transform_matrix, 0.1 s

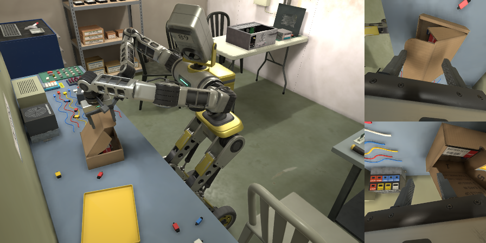R 461 -164 143, 69 17 -71, -34 93 -11, 49. L 507 32 190, -15 -16 -98, 99 -5 -14, 77. Base. Camera 654 1000 815, -39 -73 -56, -89 46 1
right matrix: -0.643 -0.341 0.686 0.461 -0.313 0.934 0.171 -0.164 -0.699 -0.105 -0.707 0.143; gripper: 0.049
left matrix: 0.029 0.989 -0.147 0.507 0.986 -0.052 -0.156 0.032 -0.161 -0.140 -0.977 0.190; gripper: 0.077
base: 0.000 0.000 0.000

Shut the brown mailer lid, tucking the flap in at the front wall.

right matrix: -0.584 -0.588 0.560 0.474 -0.524 0.800 0.293 -0.164 -0.620 -0.122 -0.775 0.136; gripper: 0.058
left matrix: 0.029 0.989 -0.147 0.506 0.986 -0.052 -0.155 0.032 -0.161 -0.140 -0.977 0.188
